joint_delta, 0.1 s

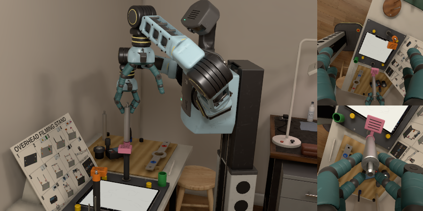R joints 94 45 -77 128 -78 101 -102, 340 -115 333, 0 0 -100, 99 11 0, 22, tips 19 -18 132, 19 19 132, -19 16 131, -19 -16 131. L joints 153 61 -107 115 -45 111 59, 312 236 512, 0 0 -100, 100 0 0, 112, tips 19 66 131, 19 -66 131, -19 -66 131, -19 66 131. Torso joints 739. Base. Camera 400 1413 820, -12 -95 -29, -99 11 4

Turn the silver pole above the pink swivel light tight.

R509502493510507493703482t500524488i500468482m500470483r500530483 B500500500
